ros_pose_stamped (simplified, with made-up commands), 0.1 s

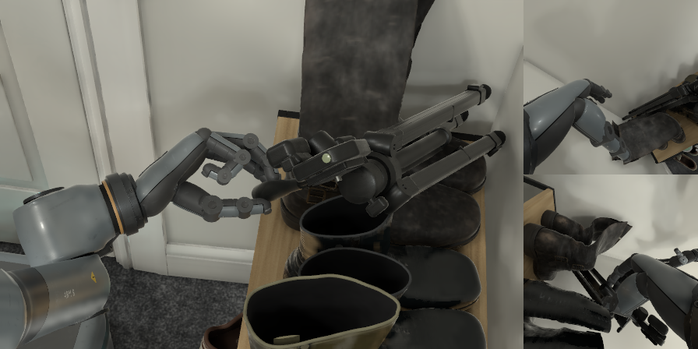R 513 -3 209, 98 -4 -21, 11 94 34, 15, tips 16 30 123, 25 60 125, 6 61 124, -14 42 56. L 564 221 516, 0 0 -100, -100 0 0, 96, tips 17 13 122, 29 -106 124, 6 -107 125, -18 -107 121. Camera 567 -536 944, -6 60 -80, 99 14 3
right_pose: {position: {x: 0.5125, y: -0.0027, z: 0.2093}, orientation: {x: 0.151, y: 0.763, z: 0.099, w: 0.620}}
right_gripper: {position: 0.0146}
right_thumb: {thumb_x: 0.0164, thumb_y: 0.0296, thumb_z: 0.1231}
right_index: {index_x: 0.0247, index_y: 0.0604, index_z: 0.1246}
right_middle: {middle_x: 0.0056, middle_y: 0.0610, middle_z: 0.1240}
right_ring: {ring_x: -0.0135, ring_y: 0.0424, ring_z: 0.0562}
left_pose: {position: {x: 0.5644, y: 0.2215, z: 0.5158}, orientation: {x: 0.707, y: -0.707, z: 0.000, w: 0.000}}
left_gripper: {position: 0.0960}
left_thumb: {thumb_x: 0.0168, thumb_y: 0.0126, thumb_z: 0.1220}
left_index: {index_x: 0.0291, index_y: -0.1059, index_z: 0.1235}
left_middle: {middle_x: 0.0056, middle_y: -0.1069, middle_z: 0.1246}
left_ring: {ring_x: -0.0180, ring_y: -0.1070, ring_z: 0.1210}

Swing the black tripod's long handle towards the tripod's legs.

right_pose: {position: {x: 0.5125, y: -0.0040, z: 0.2089}, orientation: {x: 0.127, y: 0.750, z: 0.178, w: 0.624}}
right_gripper: {position: 0.0002}
right_thumb: {thumb_x: 0.0199, thumb_y: 0.0593, thumb_z: 0.1112}
right_index: {index_x: 0.0237, index_y: 0.0443, index_z: 0.1184}
right_middle: {middle_x: 0.0056, middle_y: 0.0469, middle_z: 0.1170}
right_ring: {ring_x: -0.0134, ring_y: 0.0425, ring_z: 0.0561}
left_pose: {position: {x: 0.5645, y: 0.2217, z: 0.5157}, orientation: {x: 0.707, y: -0.707, z: 0.000, w: 0.000}}
